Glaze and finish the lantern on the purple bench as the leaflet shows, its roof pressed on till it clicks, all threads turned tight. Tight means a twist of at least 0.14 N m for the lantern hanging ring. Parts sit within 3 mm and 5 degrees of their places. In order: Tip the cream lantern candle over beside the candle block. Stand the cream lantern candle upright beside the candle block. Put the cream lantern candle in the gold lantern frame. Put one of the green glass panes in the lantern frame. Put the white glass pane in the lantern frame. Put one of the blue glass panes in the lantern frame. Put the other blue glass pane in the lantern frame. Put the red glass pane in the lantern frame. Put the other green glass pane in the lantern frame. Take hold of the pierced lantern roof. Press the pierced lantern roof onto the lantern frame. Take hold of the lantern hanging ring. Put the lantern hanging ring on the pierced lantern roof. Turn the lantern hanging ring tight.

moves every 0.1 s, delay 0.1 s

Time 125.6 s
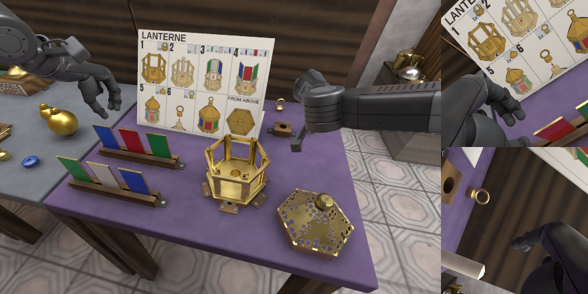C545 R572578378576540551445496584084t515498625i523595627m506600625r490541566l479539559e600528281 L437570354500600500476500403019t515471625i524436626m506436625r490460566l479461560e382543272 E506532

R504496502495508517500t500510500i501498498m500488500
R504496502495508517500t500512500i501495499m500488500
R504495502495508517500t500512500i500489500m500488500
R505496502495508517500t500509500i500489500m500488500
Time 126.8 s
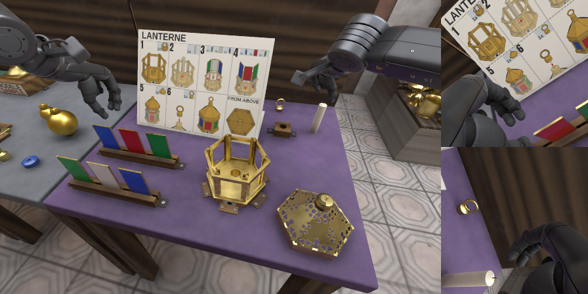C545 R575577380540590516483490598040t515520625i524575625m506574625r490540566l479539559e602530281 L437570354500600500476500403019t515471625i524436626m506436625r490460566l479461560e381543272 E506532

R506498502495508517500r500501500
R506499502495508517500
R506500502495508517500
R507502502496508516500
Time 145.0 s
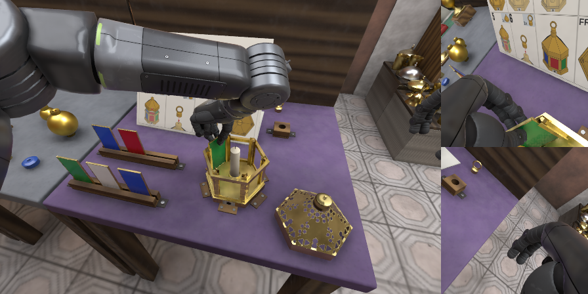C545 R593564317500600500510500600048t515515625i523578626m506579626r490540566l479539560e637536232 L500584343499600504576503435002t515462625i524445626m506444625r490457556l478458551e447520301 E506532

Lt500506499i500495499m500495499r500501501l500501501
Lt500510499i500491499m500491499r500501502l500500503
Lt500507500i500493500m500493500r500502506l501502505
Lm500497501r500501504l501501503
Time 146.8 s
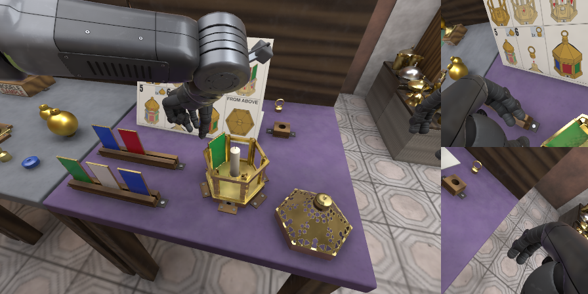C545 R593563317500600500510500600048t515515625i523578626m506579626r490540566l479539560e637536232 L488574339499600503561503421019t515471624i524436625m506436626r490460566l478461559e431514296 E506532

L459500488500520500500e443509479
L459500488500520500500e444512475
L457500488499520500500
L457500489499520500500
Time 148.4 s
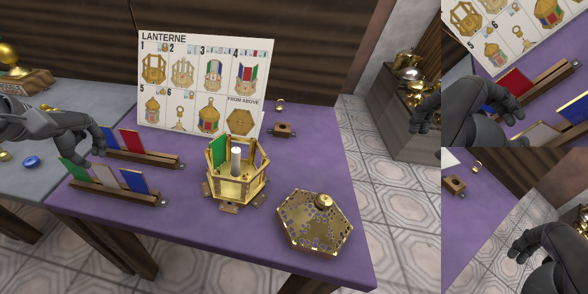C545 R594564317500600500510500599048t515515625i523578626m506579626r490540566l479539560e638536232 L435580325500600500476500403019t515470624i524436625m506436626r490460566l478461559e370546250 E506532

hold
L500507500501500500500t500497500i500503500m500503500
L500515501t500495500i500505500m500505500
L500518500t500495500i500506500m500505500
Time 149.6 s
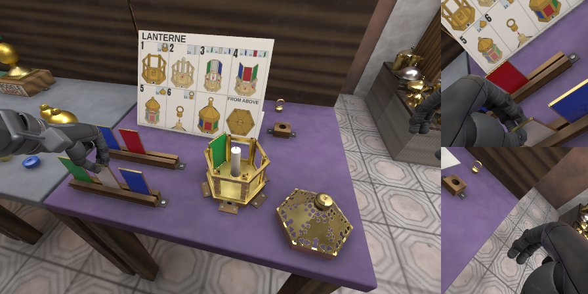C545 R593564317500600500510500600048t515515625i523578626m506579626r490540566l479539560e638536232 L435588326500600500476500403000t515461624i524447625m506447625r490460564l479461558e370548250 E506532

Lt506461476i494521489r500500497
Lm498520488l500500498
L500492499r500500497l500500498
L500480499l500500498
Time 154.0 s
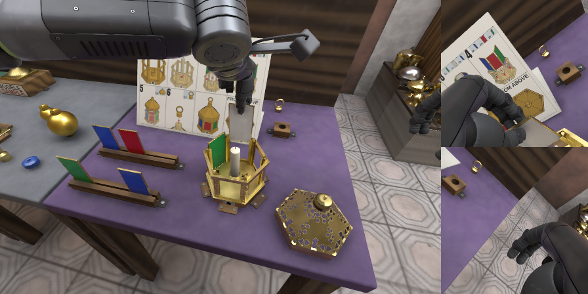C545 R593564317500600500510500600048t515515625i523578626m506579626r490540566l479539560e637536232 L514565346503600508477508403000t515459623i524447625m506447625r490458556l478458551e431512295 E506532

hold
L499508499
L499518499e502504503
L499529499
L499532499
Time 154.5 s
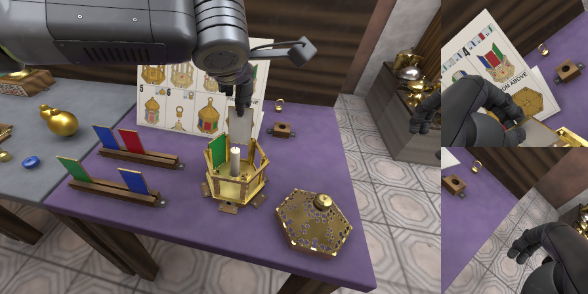C545 R593564317500600500510500600048t515515625i523578626m506579626r490540566l479539560e637536232 L514568347503600508477508403000t515459623i524447625m506447625r490458556l478458551e431513296 E506532

L499531499
L498526499
L498518499
L499512498t504471485i495517492m499516491r500499500
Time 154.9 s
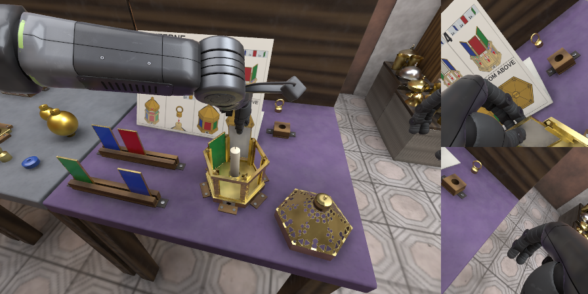C545 R593564317500600500510500600048t515515625i523578626m506579626r490540566l479539560e637536232 L514582346503600508477508403000t515459623i524447625m506447625r490458556l478458551e431519299 E506532

L499506499t501489496i498506498m500506497
Lt499500500i499500500m499500500r500501500
Lt499501500i497498500m499499500r500501500
Lt500501500i499498500m499498500
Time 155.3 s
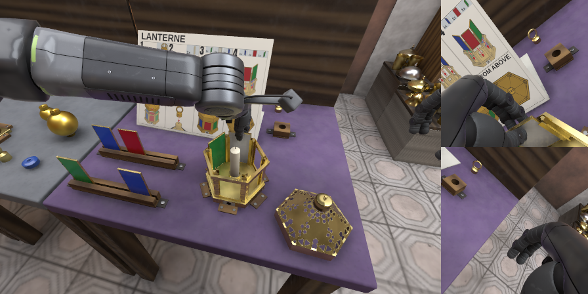C545 R593564317500600500510500600048t515515625i523578626m506579626r490540566l479539560e637536232 L514584347503600508477508403000t515461624i525446626m506446625r490458556l478458551e431520299 E506532

Lt500501499i499498499m500498499
Lt500505499i499494499m500494499r500500501l500501501
Lt500508500i499492500m500492500r500502503
Lt500507501r500501506l500501504
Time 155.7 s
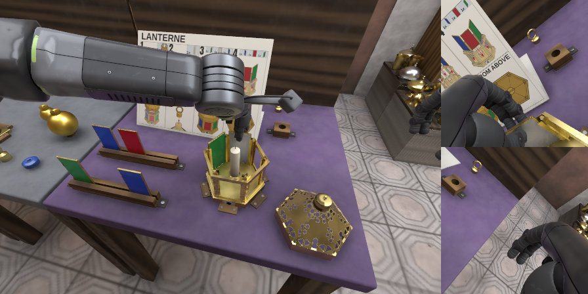C545 R593564317500600500510500600048t515515625i523578626m506579626r490540566l479539560e637536232 L514584346503600508477508403005t515463623i524443625m506443625r490458556l478459551e431520299 E506532

Lm501497501r500501504l501502505
Lm501499500r500500503l501501506
Lr500499504l500500503
Ll500500503
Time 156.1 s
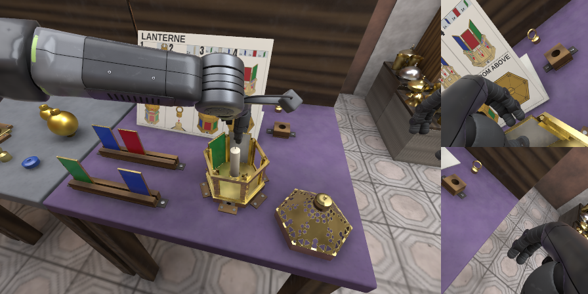C545 R593564317500600500510500600048t515515625i523578626m506579626r490540566l479539560e637536232 L514584346503600508477508403019t515470624i523436625m506436626r490460562l478461556e431520299 E506532

Lr500500502
Lr500500502
Lr500501501
L499493499e500494497
L499482499
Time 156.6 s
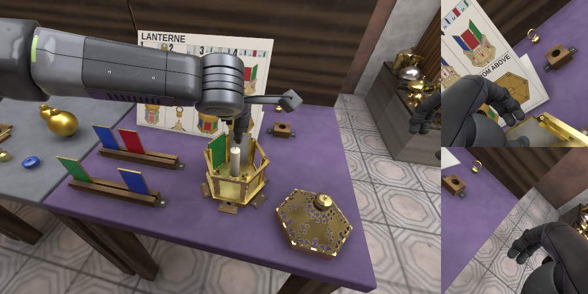C545 R593564317500600500510500600048t515515625i523578626m506579626r490540566l479539560e637536232 L514584347503600508477508403019t515470624i523436625m506436625r490460566l478461559e431520299 E506532

L491474495
L476474489499500500500
L461482482498500501500
L451492478e455496480
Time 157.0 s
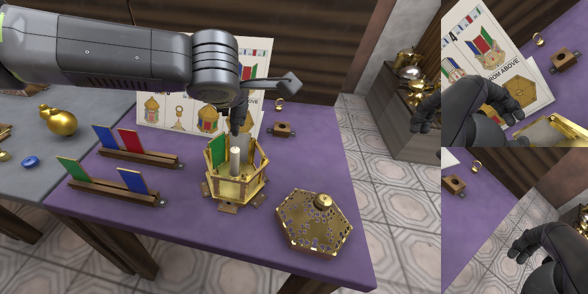C545 R593563317500600500510500600048t515515625i523578626m506579626r490540566l479539560e637536232 L510576344503600508477508403019t515470624i523436625m506436625r490460566l478461559e427516296 E506532

L448498476498501501500e451501477
L447500476e450505474
L448501477497500501500e451510473
L448500476497500501500e452513470
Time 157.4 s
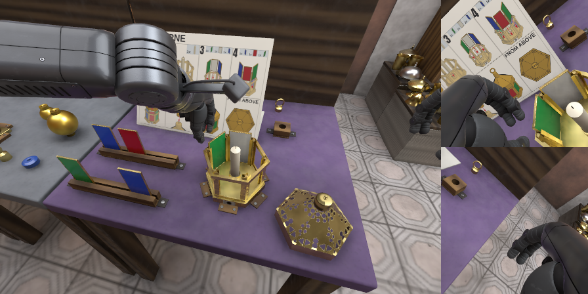C545 R593563317500600500510500600048t515515625i523578626m506579626r490540566l479539560e637536232 L491574336502600506477506403019t515470624i523436625m506436625r490460566l478461559e408516287 E506532

L448500476497500501500e453517467
L447501476e453521462
L449502477498501501500e458524461
L453503479497501501500
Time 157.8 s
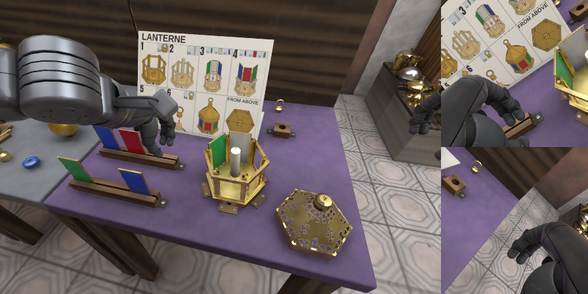C545 R593564317500600500510500600048t515515625i523578626m506579626r490540566l479539560e637536232 L470575327501600503477503403019t515470624i523436625m506436625r490460566l478461559e389523274 E506532

L464506483
L479512490
L492512496
L498507499
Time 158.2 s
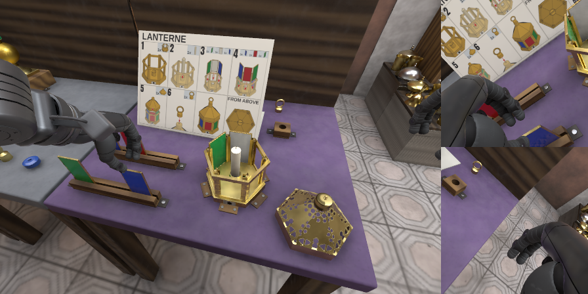C545 R594563317500600500510500600048t515515625i523578626m506579626r490540566l479539560e638536233 L455579320501600500476501403019t515470624i523436625m506436625r490460566l478461559e377534262 E506532

hold
hold
hold
hold
hold
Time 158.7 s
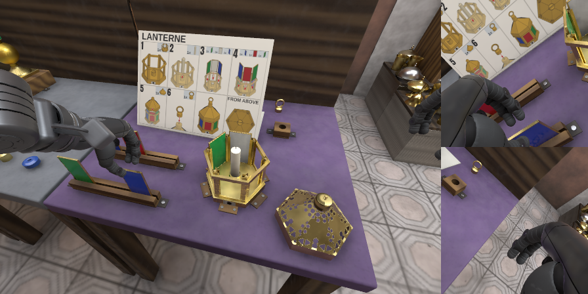C545 R593564317500600500510500599048t515515625i523578626m506579626r490540566l479539560e638536232 L455580320500600500476500403019t515470624i523436625m506436625r490460566l478461559e377534261 E506532

L501499499
hold
hold
hold
L497508502t500497500i500503500m500503500
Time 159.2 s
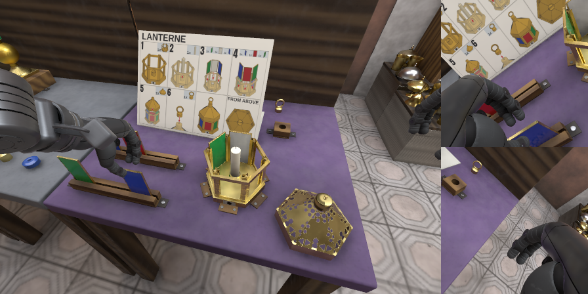C545 R593564317500600500510500600048t515515625i523578626m506579626r490540566l479539560e638536232 L455580320500600500476500403019t515470624i523436625m506436625r490460566l478461559e377534262 E506532

L495516504t500495500i500505500m500505500
L496519504i500505500m500505500
L498515501500500500500t500495500i500505500m500505500
L500509499t500496500i500505500m500505500
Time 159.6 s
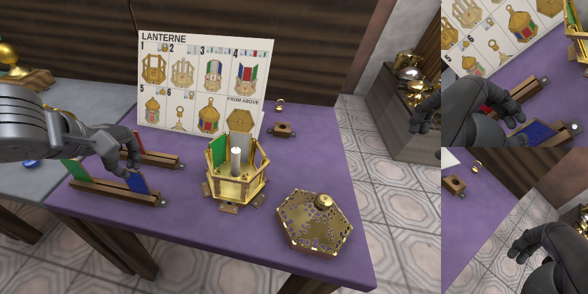C545 R593564317500600500510500599048t515515625i523578626m506579626r490540566l479539560e638536232 L454587321500600500476500403009t515465624i523442626m506441625r490460566l478461559e377537262 E506532

Lt500496500i500505500m500505500
Lt500496500i500506500m500505500
Lm500505500
Lt502484494i498507497m499507496r500500499l501500499
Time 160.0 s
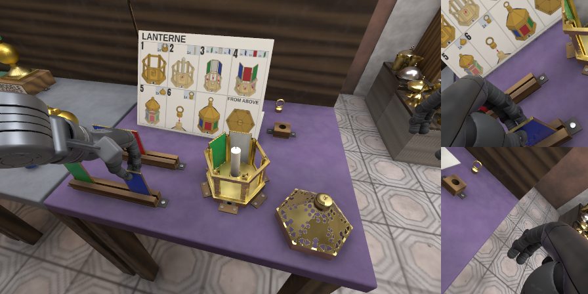C545 R593564317500600500510500600048t515515625i523578626m506579626r490540566l479539560e637536232 L454588321500600500476500403001t515463625i524447626m507447626r490460566l478461559e377537262 E506532

Lt504468484i496514492m498513491r500500497l501500497
Lt507458474i495520489m498518487
Lt507461476i496521489r500500497l501500497
Lt507461476m502519488r500500497l501499498
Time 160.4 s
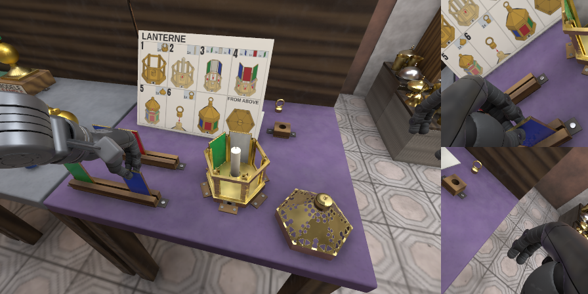C545 R593564317500600500510500600048t515515625i523578626m506579626r490540566l479539560e637536232 L454588321500600500476500403000t515459624i523447625m505447625r491460563l479461556e377537262 E506532

L499492499i495522489l500499498
L500482499t506462477r500500497l500500498
L500468499500502500500l500500498e502487496
L500456499500506500500r500499497l500499498
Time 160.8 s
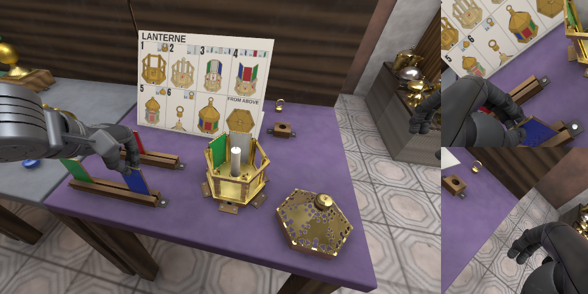C545 R593564317500600500510500600048t515515625i523578626m506579626r490540566l479539560e638536232 L454583321500600500476500403000t516459624i524447625m506447625r491460560l479460554e377536262 E506532

L500448499501511500500
L500445499501515499500
L505448500501517499500r499499499l500499499
L514454502501518499500
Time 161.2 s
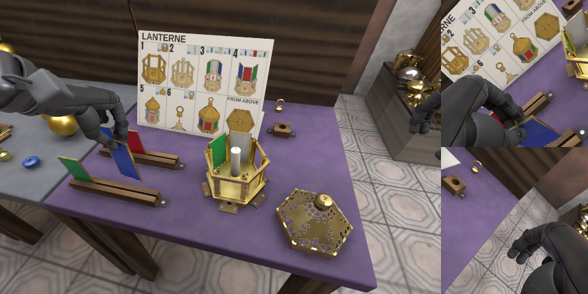C545 R593564317500600500510500599048t515515625i523578626m506579626r490540566l479539560e638536232 L455561321501600502458502409000t516459624i524447625m506447625r490459557l479459552e377531260 E506532

L528468505501518499500
L542483508501518499500r500499499l500500499
L551495511501518499500
L554500511501517498500
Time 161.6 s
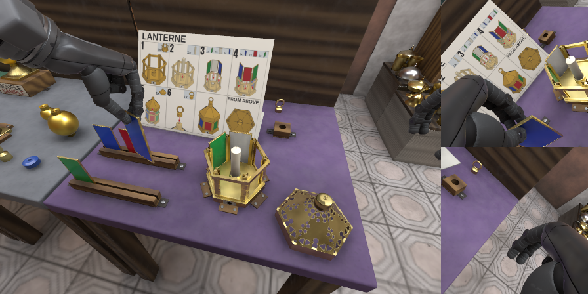C545 R593564317500600500510500599048t515515625i523578626m506579626r490540566l479539560e638536232 L467553324502600502439503421000t516459624i524447625m506447625r490458556l478458551e383525265 E506532

L554501511501517498500
L554500510501517498500
L554500511502517498500e537493532
L554500511502516498500e540495531
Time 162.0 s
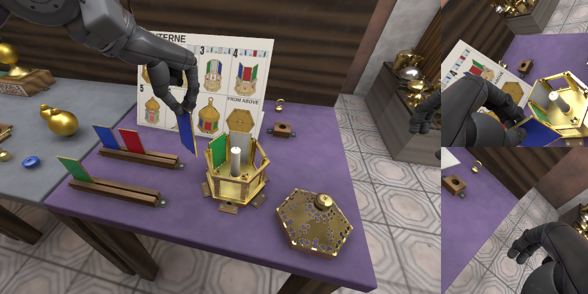C545 R593564317500600500510500600048t515515625i523578626m506579626r490540566l479539560e637536232 L492553329505600502420505440000t516459624i524447625m506447625r490458556l478458551e399520282 E506532

L553501511502516499500e542498530
L554501511501517498500e545503530
L551501510501516498500e545505527
L548501510501515498500e543509524
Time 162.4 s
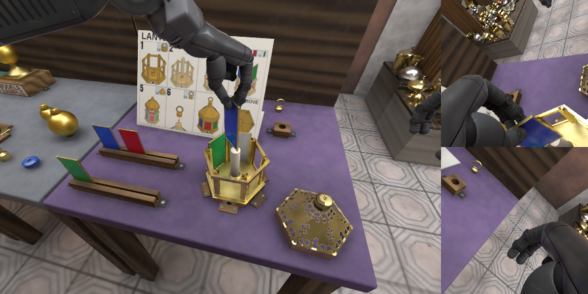C545 R593563317500600500510500599048t515515625i523578626m506579626r490540566l479539560e637536232 L511553333506600502410507458000t516459624i524447625m506447625r490458556l478458551e412519291 E506532

L536503507502512499500e534507517
L523508504501508499500
L510507502
L502505500
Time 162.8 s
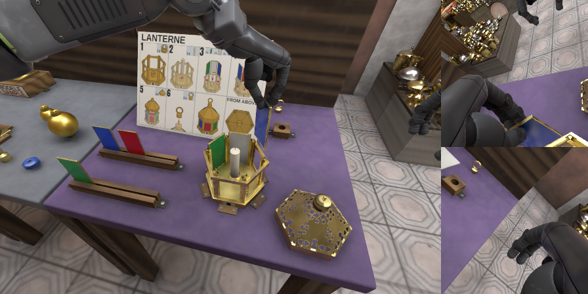C545 R593564317500600500510500599048t515515625i523578626m506579626r490540566l479539560e637536232 L524557337508600502404508472000t516459624i524447625m506447625r490458556l478458551e426522299 E506532

hold
hold
hold
Lt505462477i494522488m498519489r500499499
hold
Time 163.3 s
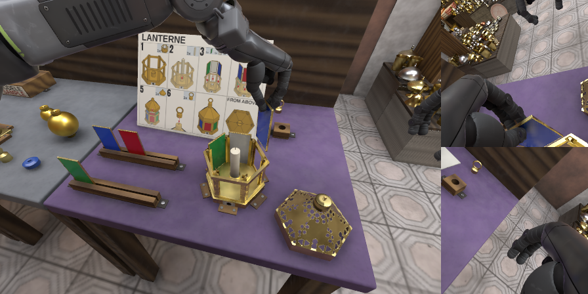C545 R593564317500600500510500600048t515515625i523578626m506579626r490540566l479539560e637536232 L525557337508600502404508472000t516459624i524447625m506447625r490458556l478458551e427523300 E506532

L498498499
hold
hold
L498499499
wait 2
L500505499500501501500
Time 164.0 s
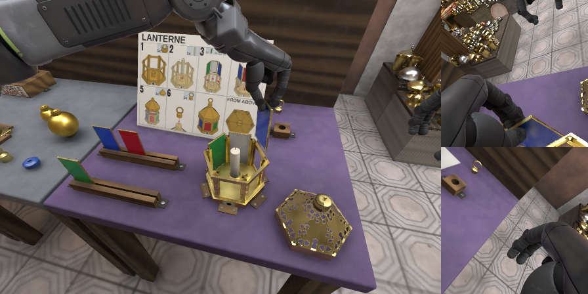C545 R593564317500600500510500600048t515515625i523578626m506579626r490540566l479539560e637536232 L524557337508600502404508472000t515459624i523447625m507447625r490457555l478458551e426523300 E506532

L500511500501501502500
L500514500501501502500
L499512499
L499511499
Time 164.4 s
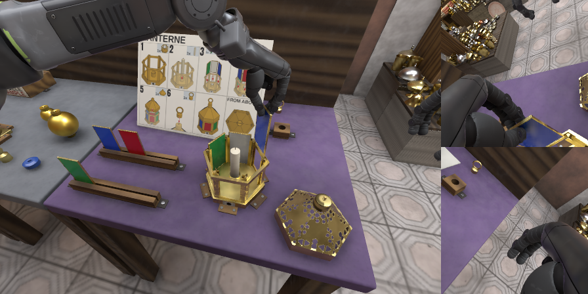C545 R593564317500600500510500600048t515515625i523578626m506579626r490540566l479539560e637536232 L525561337506600503404507473000t515459624i523447625m507447625r490457555l478458551e427525300 E506532

L499510499
L499506499
hold
hold
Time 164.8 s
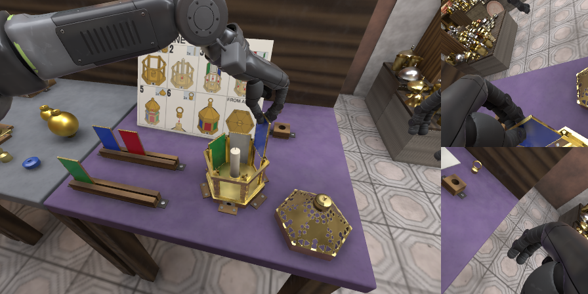C545 R593564317500600500510500600048t515515625i523578626m506579626r490540566l479539560e637536232 L525565337506600503404506473000t515459624i523447625m507447625r490457555l478458551e427527301 E506532

L499507499
L499517499
L499528499e497511503
L499533499e499512504
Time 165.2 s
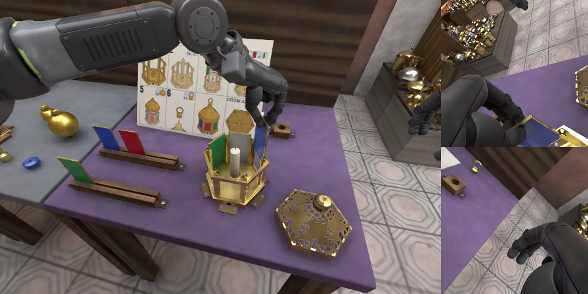C545 R593564317500600500510500600048t515515625i523578626m506579626r490540566l479539560e637536232 L525569337506600503404506473000t515459624i523447625m507447625r490457555l478458551e426528302 E506532

L499531499e499513504
L499526499e499510503
L499517499
L499512499t503470485i496517492m498515492
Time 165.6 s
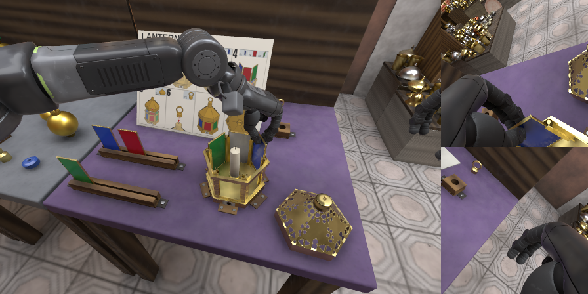C545 R593564317500600500510500600048t515515625i523578626m506579626r490540566l479539560e637536232 L525581337506600503404506473000t515459624i523447625m507447625r490457555l478458551e425532302 E506532

L499505499t501489496i499506497m499505497
L499502499t499500500i498499500m499500500
Lt499501500i496498500m499499500
Li499498500m500498500
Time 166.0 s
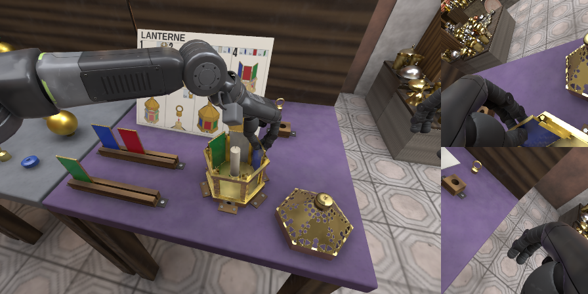C545 R593563317500600500510500600048t515515625i523578626m506579626r490540566l479539560e637536232 L525584336506600503404506473000t516461624i525446625m507446625r490457555l478458551e425533303 E506532

Lt500501500i499498500m500498500
Lt500505500i499494500m500494500r500501501l500501501
Lt499510500i500492500m500492500r500501502
Lt499507500r500501505l500501504
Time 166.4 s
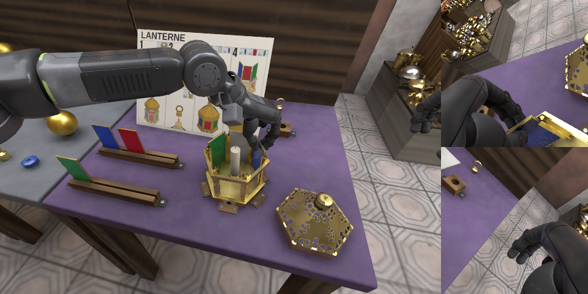C545 R593563317500600500510500600048t515515625i523578626m506579626r490540566l479539560e637536232 L525584337506600503404506473009t515465624i523441625m507441626r490458556l478459551e425533303 E506532

Lt500504500r500501504l501501504
Lr500501507l501501506
hold
Lr500501505l500501504
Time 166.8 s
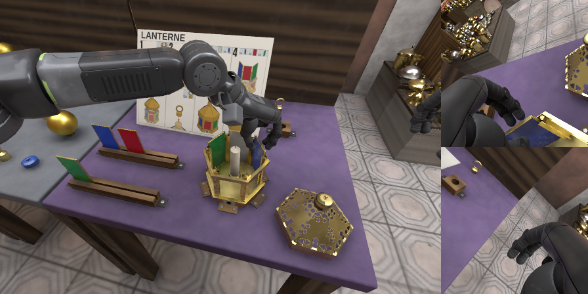C545 R593563317500600500510500600048t515515625i523578626m506579626r490540566l479539560e637536232 L525584337506600503404506473019t515470624i524436625m507436626r490459563l479461557e425533303 E506532

Lr500500502l500500502
hold
hold
L499486499
L496475500500499500500
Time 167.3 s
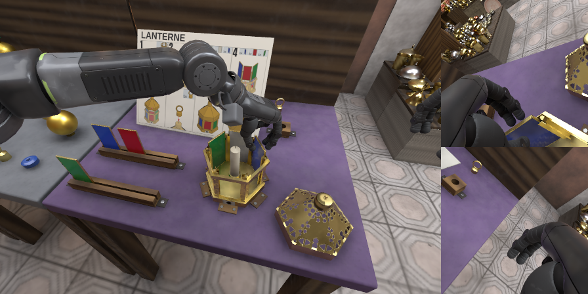C545 R593563317500600500510500600048t515515625i523578626m506579626r490540566l479539560e637536232 L525584336506600503404506473019t515470624i524436625m507436626r490460566l479461559e425533303 E506532

L481471503500495500500
L463479506499490500500e472488486
L449488510499485500500e464491482
L443495511499483501500e462494480
